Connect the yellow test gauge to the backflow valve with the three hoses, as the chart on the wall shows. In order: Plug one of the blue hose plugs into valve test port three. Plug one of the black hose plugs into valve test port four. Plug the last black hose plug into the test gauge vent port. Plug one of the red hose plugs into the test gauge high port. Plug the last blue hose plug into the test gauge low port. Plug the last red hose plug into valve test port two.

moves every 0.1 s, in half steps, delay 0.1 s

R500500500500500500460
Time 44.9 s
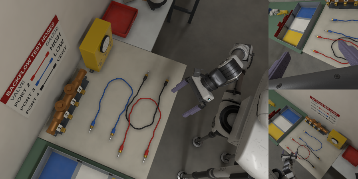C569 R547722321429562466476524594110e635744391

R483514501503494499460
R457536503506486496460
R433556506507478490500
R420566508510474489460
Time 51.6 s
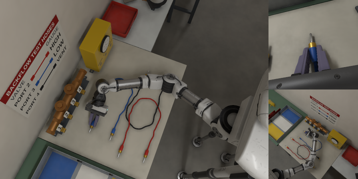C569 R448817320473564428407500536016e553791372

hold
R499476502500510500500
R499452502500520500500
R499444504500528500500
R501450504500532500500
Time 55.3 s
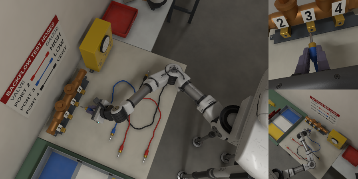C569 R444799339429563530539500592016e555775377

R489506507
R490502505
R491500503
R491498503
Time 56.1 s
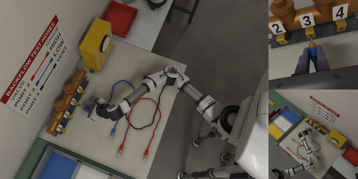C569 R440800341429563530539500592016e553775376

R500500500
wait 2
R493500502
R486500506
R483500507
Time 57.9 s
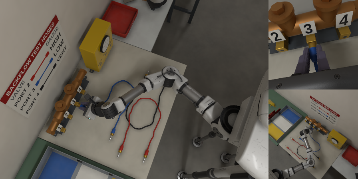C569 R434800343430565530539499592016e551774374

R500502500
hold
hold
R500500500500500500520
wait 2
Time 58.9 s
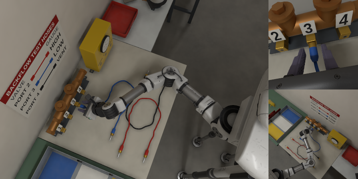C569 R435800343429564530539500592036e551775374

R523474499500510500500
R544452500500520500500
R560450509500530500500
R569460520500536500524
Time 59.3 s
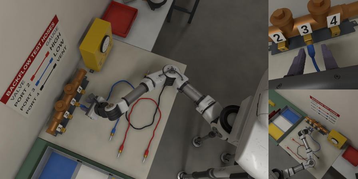C569 R443792344434563540551500586036e552771375

R572472530502536501500e513474513
R573486534502538501500e519452519
R573496540502538501500
R572502544502538501500e524434516
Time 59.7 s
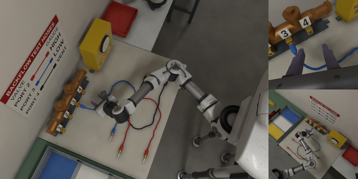C569 R459788351446562557572500569054e555764379

R571506546500538500500e524420512
R574506545501540498500e521428507
R572508544501538498500e522440505
R570508544503538499500e522440503
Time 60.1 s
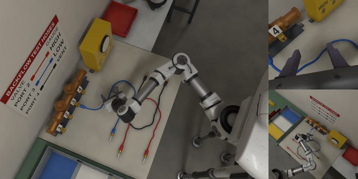C569 R474789360464561570589500546060e561748381

R572510544502538501500e521440499
R572510542500538500500e522442497
R572510542501538498500e523444495
R573510540501538498500e520464498
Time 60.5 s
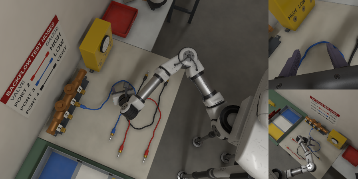C569 R490791370485560578598500519060e566736381

R573512540503538499500e522480505
R571514540503538499500e520476502
R569518539500536500500e522486505
R569520539500536500500e524500512
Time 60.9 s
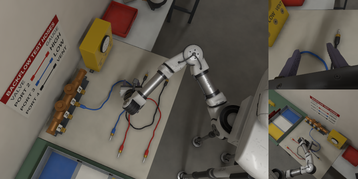C569 R506794379507559580600500491060e571731382

R565530538501536498500e517496507
R561538539503536499500e511496504
R550542533502534501500
R539546529500528500500
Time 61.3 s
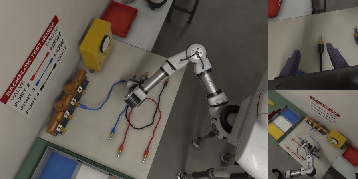C569 R519802387528559576594501465060e574732384

R526544523499520497500e496516505
R517536514501514498500e489496494
R506520506e492492493
Re499496497
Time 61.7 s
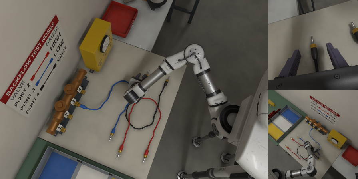C569 R523809390536558573589500455060e573734384

R500500500
hold
R500500500500500500476
R501504503
R502506507
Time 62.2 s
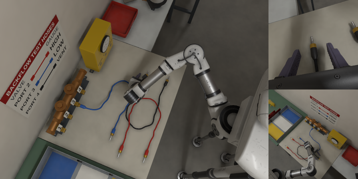C569 R523810390536558573589500455059e573734384

R502506507
R502506507497498501500
R502508507
R502508507
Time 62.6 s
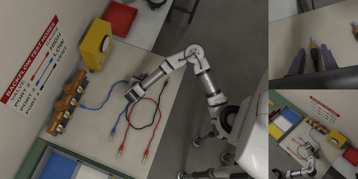C569 R523811392535559572590500456036e574734384

R503510505
R503510505
R501508503
R501508503
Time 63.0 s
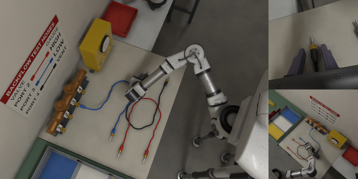C569 R524813393536559573590500456036e574735385

R501510503
R502512501
R500512500
R500510500
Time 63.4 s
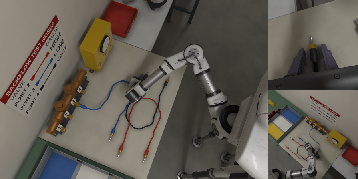C569 R524815393536559573590500456036e574737385

R500506500
R500500500
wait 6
R500500500500500500464
hold
hold
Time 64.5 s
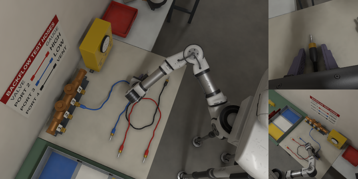C569 R524816393535559573590500456036e574737385

hold
hold
hold
hold
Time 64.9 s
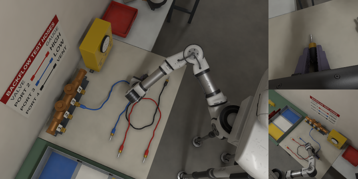C569 R524816393535559573590500456016e574737385

hold
R494476498500490500500
R487452496500480500500
R476444490500472500500
R464448482500466500500
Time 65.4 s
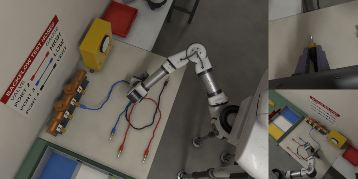C569 R521808392526559577595500468016e576730384

R455460475500464500500
R452468472500462500500e505488497
R448476471500462500500e504508506
R448482471500462500500e501506503
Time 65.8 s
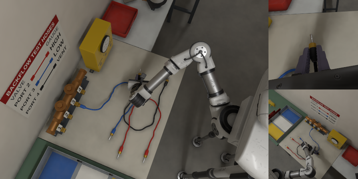C569 R511800386504559581600500496016e577727383

R445486468500462500500e497504501
R444486465499462502500e499518508
R446488466499462502500e501520509
R446488466500462500500e501520509
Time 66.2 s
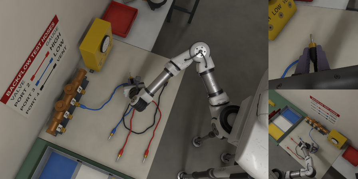C569 R499797379481559578597500524016e577730384

R445486463500462500500e501524511
R445486463499462502500e501520509
R447486464499462502500e505528512
R447486462500462500500e503528511
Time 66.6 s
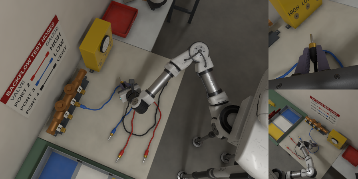C569 R487794371460559570586500550016e577735386

R447488462500462500500
R445488463499462502500
R444488465499462502500
R443490467500462500500
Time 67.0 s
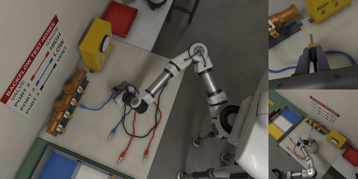C569 R475792363442559556569500572016e577737387

R442494473500464500500
R440498478500466500500
R443502488499470502500
R449506496497474501500
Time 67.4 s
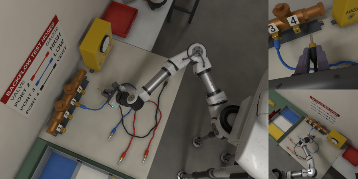C569 R462791359430559540549499587016e576740387

R459508504498480499500e497510501
R468508507500488500500e494504498
R484504505500494500500
hold
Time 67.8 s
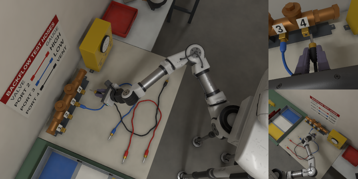C569 R455793359426559532539500592016e574741387

R500500500
R500500500
R498502499
R493512496
R489522490
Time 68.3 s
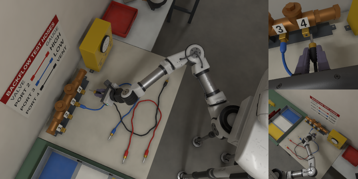C569 R455793359426559532539500592016e574742387

R485528487
R485526489
R483518493500498500500
R486512498
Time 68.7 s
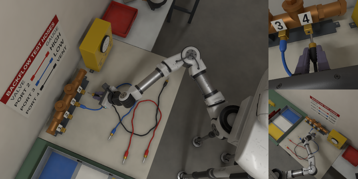C569 R451798357426559531539500592016e569746386

R489506503
R491502503
R491500503
R491500503
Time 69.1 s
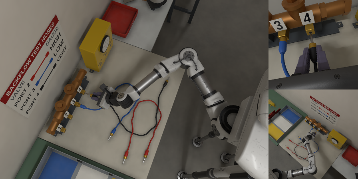C569 R449800357426560531538500592016e568747385

R488500505
R488500505
R491500503
R497500501
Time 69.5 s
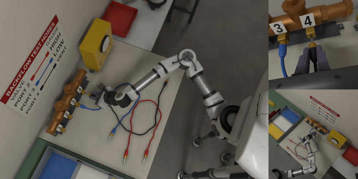C569 R447800358426559531538500592016e567747384

hold
hold
R491500503
R483500507
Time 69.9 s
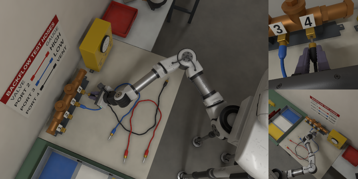C569 R446799359426559531538500592016e566747384

R479500508e486496491
R476500509500500500500
R475500511
R470502514
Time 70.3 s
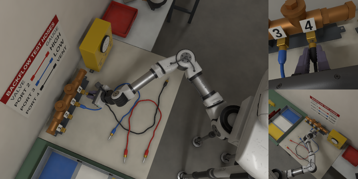C569 R443799360427561531539500592016e564747383

R468502513
R471502512
R471502512
R473502512
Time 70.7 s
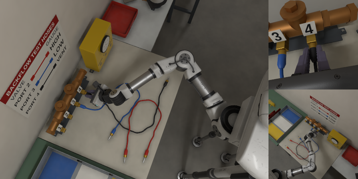C569 R441799360427561531539499592016e563747382

R483502507
R492502504
R497500501
R500500500
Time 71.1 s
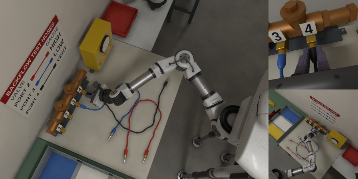C569 R441799360427560531539500592016e563747383

hold
hold
R500500500500500500520
hold
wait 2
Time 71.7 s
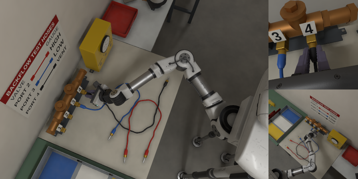C569 R441799360426560531539500592016e564748383

hold
hold
R503496499500502500500
R525474495500510500500
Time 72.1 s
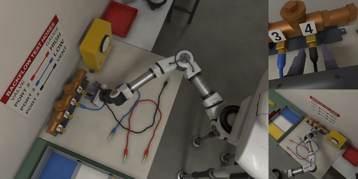C569 R442799361426560531539500592036e564747383

R551452493500522500500e518460502
R571448500500532500500e523452501
R582458506500536500524e521456499
R586474513500538500500
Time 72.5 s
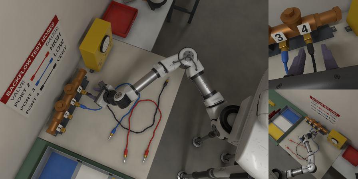C569 R454790360433560543554500584036e568739383

R589484516501540498500
R591494519501542498500
R590502521501540498500
R589504523500540500500
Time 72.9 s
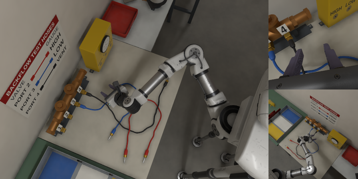C569 R473787363448560561576500565060e572735384

R590506521500540500500
R590508521501540498500
R590508521499542497500
R591510519498542499500
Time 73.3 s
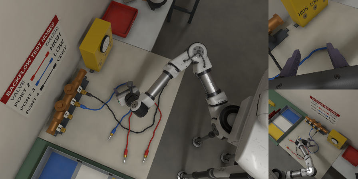C569 R492789367467560573591500541060e576734385

R591510519500540500500e515496505
R591512519501540498500e518474497
R591512517499540497500e520472496
R592512515499542497500e523480501
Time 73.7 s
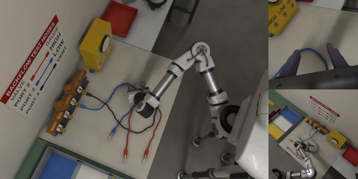C569 R511791371490560579599501512060e580730385

R592514515501542498500e522472497
R591518517500540500500e527480500
R589522516498540499500e532500510
R584530519498540499500e528508511
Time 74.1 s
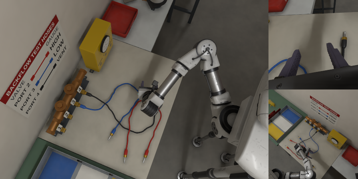C569 R531794374513560579599501483060e586727386

R576536518500540500500e524510510
R565542519501536498500e519516512
R551548517499530497500e510510507
R535546515500522500500e499496497
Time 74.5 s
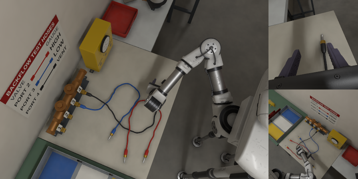C569 R547802379534560572590500457060e590730388

R520538511500514500500e494500498
R508522507500508500500e499506504
Re499504502
hold
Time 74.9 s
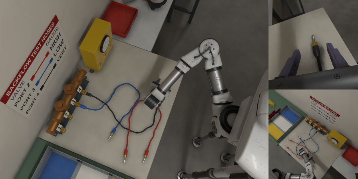C569 R551809381541560568585500448060e590730388

hold
R502500501500498500476
R503504503
R504506506500498500500
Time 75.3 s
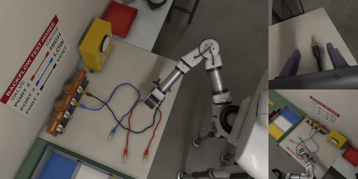C569 R551809381541560569586500449060e590730388

R506506506498496499500
R508504507
R506504506500498500500
R504506506500498500500
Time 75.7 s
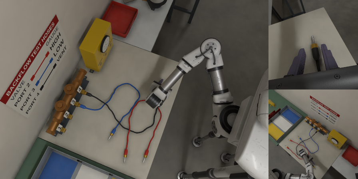C569 R552810382539561569587500451036e592730389

R505508504500498500500
R505508504500498500500
R503508503
R503510503
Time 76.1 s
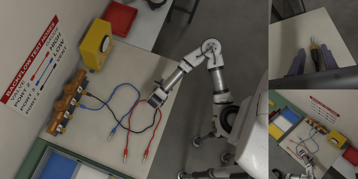C569 R553812383538561570588500452036e593730389

R501512503
R502510501
R500510500
R499510502
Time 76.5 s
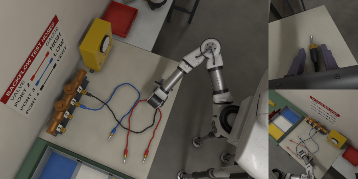C569 R554814384538561570588500452036e592732390

R499510502
R502508501
R502506501
R500506500
